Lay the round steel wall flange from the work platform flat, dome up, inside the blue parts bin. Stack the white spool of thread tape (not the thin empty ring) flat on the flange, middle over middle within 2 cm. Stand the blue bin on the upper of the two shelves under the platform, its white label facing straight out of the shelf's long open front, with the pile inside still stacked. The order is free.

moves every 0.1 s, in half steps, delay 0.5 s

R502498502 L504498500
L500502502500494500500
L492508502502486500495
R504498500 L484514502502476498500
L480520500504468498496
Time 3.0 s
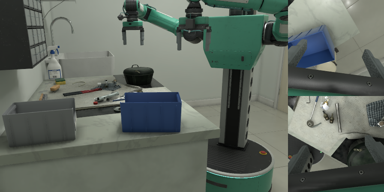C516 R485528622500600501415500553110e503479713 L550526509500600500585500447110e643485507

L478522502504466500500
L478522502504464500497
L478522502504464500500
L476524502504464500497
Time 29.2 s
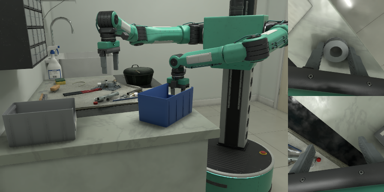C516 R463548523500600500460500408086e492513610 L543600569500600500579500439046e618527518

L500476496500490500500
L498456488500482500500
L496438482500472500500
L492424478500466500500
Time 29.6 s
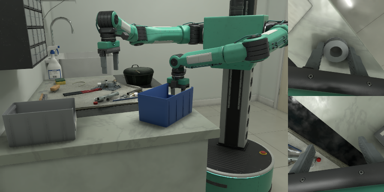C516 R463547523500600500460500408086e492513610 L543600569500600500579500439046e619527518

L492416476500464500500
L492418476498462500500
L492424476498462500500
L492432476500464500500
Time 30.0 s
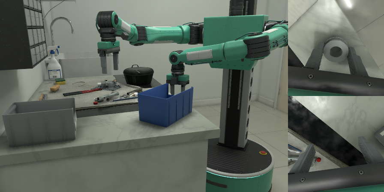C516 R463548523500600500460500408086e492513610 L542594567500600500585500447046e619524517

L490442472500464500500
L488452468500462500500
L488464464500462500500
L486474462500462502500
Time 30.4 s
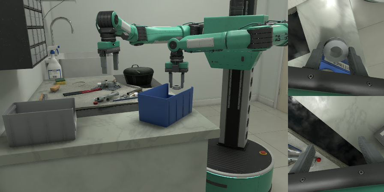C516 R463547523500600500460500408086e492513610 L540576561500600500596500473046e620515516

L484484460498462502500
L485492458498464500500
L487498458500464500500
L487500456500464502500
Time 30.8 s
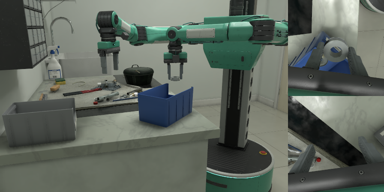C516 R463548523500600500460500408086e492513610 L537565555501600500600499501046e621508515

L485500456500464502500
L485500456500462500500
L485500458498462500500
L485498458498464500500
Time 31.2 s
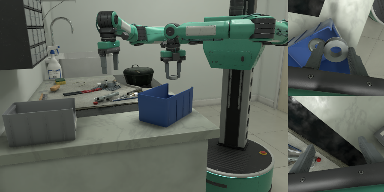C516 R463547523500600500460500408086e492513610 L533562546501600500596500529046e621506515

L485498458498464502500
L487498458500466502500
L488498466500472500500
L492498478500480500500
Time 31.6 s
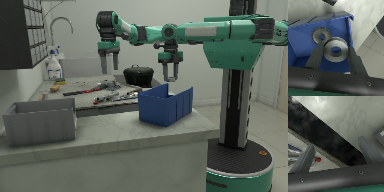C516 R463547523500600500460500408086e492513610 L530563536500600501584499555046e621507516

L498498490498490500500
L502498496
L504498500500500502500
hold
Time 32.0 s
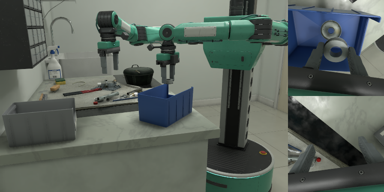C516 R463547523500600500460500408086e492513610 L526563526500600500566500575046e619507517

hold
hold
hold
L502496502
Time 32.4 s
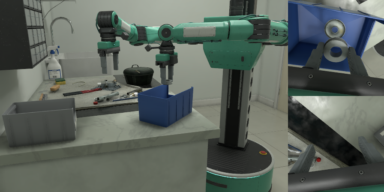C516 R463547523500600500460500408086e492513610 L525563524500600500561500579046e618507518

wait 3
L506524498
L508554494
L508584492
L506596494
